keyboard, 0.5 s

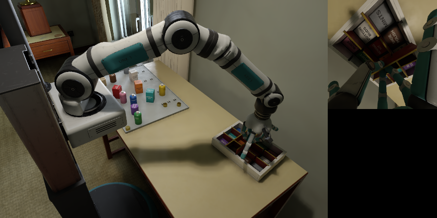R 382 715 649, 1 100 6, -62 -4 78, 5, tips 0 -5 146, 117 -38 125, 7 11 146, -7 11 146, -118 -38 124. Base. Camera 799, 0 64 77, 100 0 0

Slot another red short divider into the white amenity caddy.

> a1 f6 w2 x5
